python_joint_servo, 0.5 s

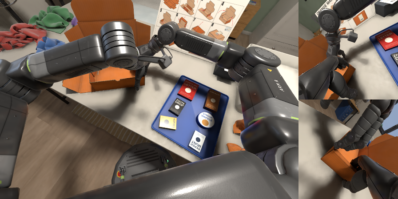R joints 87 38 -80 89 96 -55 -48, 571 -87 812, 24 0 -97, 3 100 1, 25, tips 15 26 124, 21 67 125, 4 67 125, -13 68 121, -27 69 109. L joints 91 14 -74 113 59 -94 64, 429 -60 885, -10 5 -99, -88 46 11, 77, tips 15 -2 124, 21 -93 126, 4 -95 126, -12 -98 122, -28 -99 105. Torso joints 182. Base. Camera 146 -18 1244, 45 -14 -88, -22 -97 4
right.servo_j([1.520, 0.663, -1.398, 1.550, 1.677, -0.963, -0.831])
right.gripper.move(0.025)
right.move_thumb(0.015, 0.026, 0.124)
right.move_index(0.021, 0.067, 0.125)
right.move_middle(0.004, 0.067, 0.125)
right.move_ring(-0.013, 0.068, 0.121)
right.move_little(-0.027, 0.069, 0.109)
left.servo_j([1.584, 0.246, -1.293, 1.969, 1.022, -1.634, 1.124])
left.gripper.move(0.077)
left.move_thumb(0.015, -0.002, 0.124)
left.move_index(0.021, -0.093, 0.126)
left.move_middle(0.004, -0.095, 0.126)
left.move_ring(-0.012, -0.098, 0.122)
left.move_little(-0.028, -0.099, 0.105)
torso.move(0.182)
base.move(0.000, 0.000, 0.000)

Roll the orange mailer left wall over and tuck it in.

right.servo_j([1.519, 0.664, -1.399, 1.551, 1.676, -0.962, -0.831])
right.gripper.move(0.026)
right.move_thumb(0.015, 0.027, 0.124)
right.move_ring(-0.012, 0.068, 0.121)
right.move_little(-0.027, 0.070, 0.109)
left.servo_j([1.617, 0.491, -1.156, 2.089, 1.128, -1.638, 1.001])
left.gripper.move(0.042)
left.move_thumb(0.015, -0.019, 0.124)
left.move_index(0.021, -0.075, 0.126)
left.move_middle(0.004, -0.077, 0.126)
left.move_ring(-0.012, -0.077, 0.122)
left.move_little(-0.028, -0.081, 0.109)
